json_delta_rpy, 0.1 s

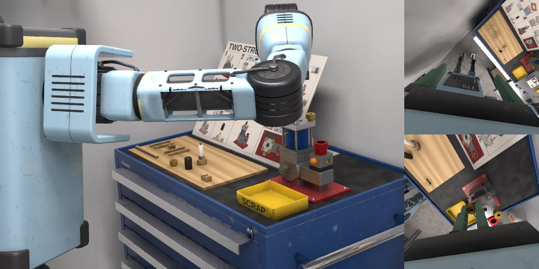R 359 -514 175, 0 0 -100, 60 -80 0, 18. L 361 -10 478, 0 0 -100, 0 -100 0, 110. Base. Camera -997 -889 558, 88 37 -29, 37 -93 -6

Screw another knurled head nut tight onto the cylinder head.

{"right": {"grip": 0.30}}
